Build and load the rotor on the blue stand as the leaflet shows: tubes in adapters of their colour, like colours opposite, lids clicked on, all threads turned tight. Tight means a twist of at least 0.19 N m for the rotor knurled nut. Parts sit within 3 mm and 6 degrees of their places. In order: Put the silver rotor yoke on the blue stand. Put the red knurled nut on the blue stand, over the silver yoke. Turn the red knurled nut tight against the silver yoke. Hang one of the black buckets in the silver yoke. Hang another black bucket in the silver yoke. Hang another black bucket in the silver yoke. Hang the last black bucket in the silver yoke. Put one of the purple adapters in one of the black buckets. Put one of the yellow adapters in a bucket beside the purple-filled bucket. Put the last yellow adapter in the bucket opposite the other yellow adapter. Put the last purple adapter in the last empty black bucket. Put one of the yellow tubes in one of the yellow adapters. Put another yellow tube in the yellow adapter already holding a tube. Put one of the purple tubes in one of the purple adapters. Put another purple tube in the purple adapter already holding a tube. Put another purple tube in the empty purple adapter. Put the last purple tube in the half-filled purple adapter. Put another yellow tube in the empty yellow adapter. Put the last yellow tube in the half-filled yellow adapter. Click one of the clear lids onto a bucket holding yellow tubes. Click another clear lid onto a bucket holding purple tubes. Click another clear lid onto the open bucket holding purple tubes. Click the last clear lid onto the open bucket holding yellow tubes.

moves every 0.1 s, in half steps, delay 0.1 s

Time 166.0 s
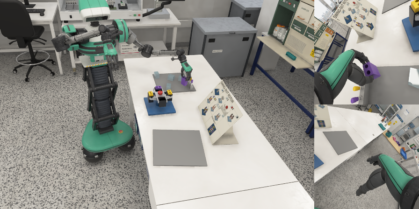C538 R440698606500600500546500411096t515488623i521606624m504606625r487607622l472604602e350680637 L574778707500600500436500577041t515484624i524428625m507427625r491460559l479460553e490750769

L480462400500468500500
L479468396500466500500r499499499l500499499
L479472396500466500500
L477472397500466500500
L476474398500466500500r500498499
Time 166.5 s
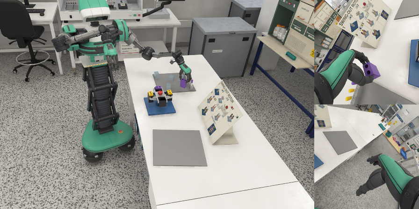C538 R440698606500600500546500411096t515488623i521606624m504606625r487607622l472604602e350680637 L569770681500600500417500555041t515484624i524428626m507427625r490459557l478459551e493749754

L474474397499466498500
L471474399499466498500
L465472401502466499500
L458472405502466499500
L451474406502466499500
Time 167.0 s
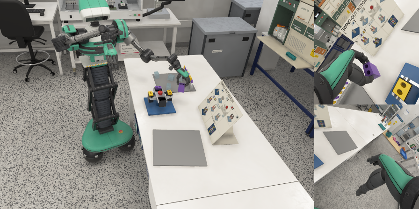C538 R440698606500600500546500411096t515488623i521606624m504606625r487607622l472604602e350680637 L562763655500600500404499527041t515484624i524428626m507427625r490457556l478459551e491743730

L442476413499464498500
L431476422499464498500
L417480437500468500500
L407484450500470500500
L401488462500472500500
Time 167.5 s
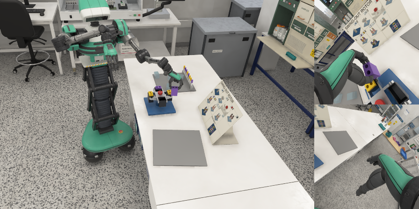C538 R440698605500600500546500411096t515488623i521606624m504606625r487607622l472604602e350680637 L544758635500600500400500497041t515484624i524428626m507427625r490457556l478459551e483733709

L405492470502474499500
L425502479503480500500
L450512487501488502500
L476516493
L492510499
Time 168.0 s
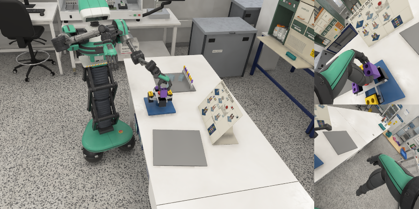C538 R440698605500600500546500411096t515488623i521606624m504606625r487607622l472604602e350680637 L526758629500600500402501479041t515484624i524428626m507427625r490457556l478459551e473732701

hold
L501500502
hold
L500498500500498500500
hold
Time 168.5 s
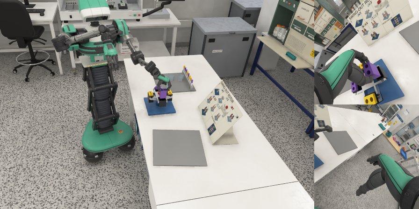C538 R440698606500600500546500411096t515488623i521606624m504606625r487607622l472604602e350680637 L525759629500600500402500479041t515484624i524428626m507427625r490457556l478459551e473733701

hold
L498502501497500500500
L497506500493500501500
L497514500
L500522500
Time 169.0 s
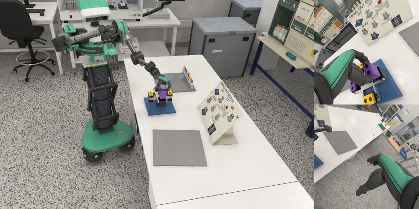C538 R440698606500600500546500411096t515488623i521606624m504606625r487607622l472604602e350680637 L525760628500600497402499479041t515484624i524428626m507427625r490457556l478459551e472734702

L500524500
L500522500
L498532501
L498546501
L498556501
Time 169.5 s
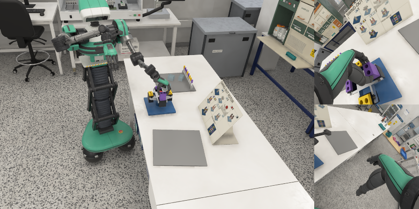C538 R440698605500600500546500411096t515488623i521606624m504606625r487607622l472604602e350680637 L525768628500600497402499479041t515484624i524428626m507427625r490457556l478459551e472737703

L500552500
L497536500
L496516498
Li499509498m499509498
hold
